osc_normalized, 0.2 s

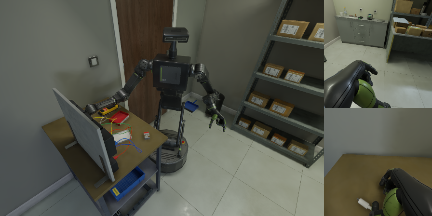R 446 -681 26, 44 -35 -83, -69 -72 -6, 26, tips 17 19 106, 16 76 108, 6 44 74, -10 40 67, -21 39 59. L 353 396 139, 66 -7 -75, -11 -99 0, 54, tips 15 0 125, 15 -94 126, 7 -44 74, -10 -40 66, -21 -39 59. Base. Camera 1223 156 909, -79 -15 -60, -21 98 3

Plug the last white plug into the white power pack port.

[0.014, -0.004, -0.008, -0.008, -0.010, -0.027, 0.45, 0.000, 0.000, 0.000, 0.000, 0.000, 0.000, 0.000, 0.000, 0.000, 0.000, 0.000, 0.000, 0.000, 0.000, 0.000, -0.008, 0.000, 0.003, 0.000, 0.000, 0.000, -0.13, 0.000, 0.000, 0.000, 0.000, 0.000, 0.000, 0.000, 0.000, 0.000, 0.000, 0.000, 0.000, 0.000, 0.000, 0.000, 0.002, 0.000, 0.000]
